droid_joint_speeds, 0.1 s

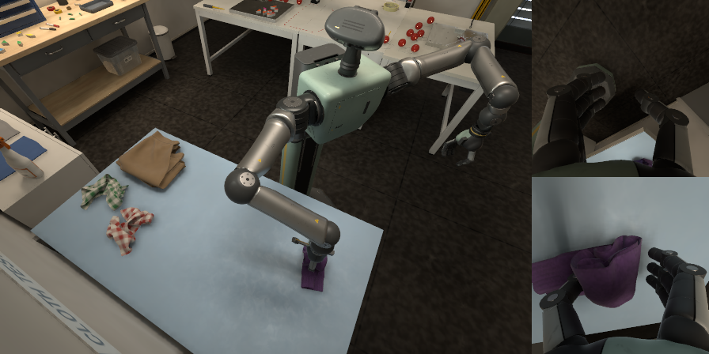R joints 97 60 -119 108 -67 8 2, 427 -315 834, -15 15 -98, -68 70 21, 83, tips 0 -54 144, 23 47 147, 0 47 147, -23 48 147. L joints 146 73 -143 121 -84 12 -62, 406 420 994, 0 0 -100, 97 -23 0, 43, tips 0 31 145, 23 -30 146, 0 -30 147, -23 -30 147. Torso joints 728. Base. Camera 649 -659 1824, -53 29 -80, 48 88 0

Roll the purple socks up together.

[0.02, 0.01, 0.00, 0.08, -0.02, -0.18, 0.07, 0.37, 0.000, 0.000, 0.000, 0.000, 0.000, 0.000, 0.000, 0.000, 0.000, 0.000, 0.000, 0.000, 0.00, 0.00, 0.00, 0.00, 0.00, 0.00, 0.00, 0.65, 0.000, 0.000, 0.000, 0.000, 0.000, 0.000, 0.000, 0.000, 0.000, 0.000, 0.000, 0.000, 0.000, 0.000, 0.000, 0.00]
